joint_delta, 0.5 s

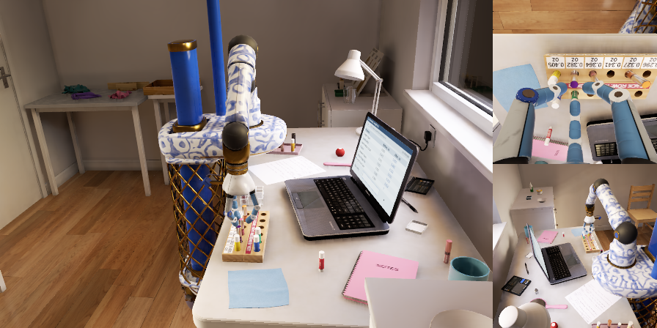R joints 78 57 -9 76 10 47 -150, 120 -562 104, -1 -1 -100, 50 87 -1, 29, tips 0 -22 146, 19 11 147, -19 11 146. Torso joints 573. Base. Camera 307 -1600 695, -14 92 -37, 99 13 -5

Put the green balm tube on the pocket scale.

R457515500464497522550501t500500500i501500500m500500500 B500500500
